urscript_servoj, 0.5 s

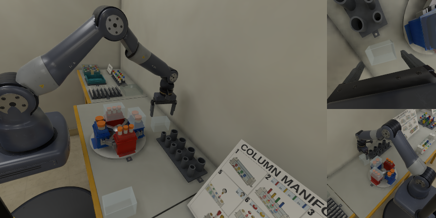R joints -2 57 62 0 61 -78, 627 26 904, -1 1 -100, -99 17 1, 109. Torso joints 540. Base. Camera 195 -583 1363, 50 70 -50, 85 -50 15
servoj([-0.0425, 0.9957, 1.0865, 0.0075, 1.0647, -1.3597])
rq_move(2)
set_torso([0.540])
set_base([0.000, 0.000, 0.0000])

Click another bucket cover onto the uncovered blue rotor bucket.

servoj([-0.0426, 1.0192, 1.0961, 0.0075, 1.0285, -1.3607])
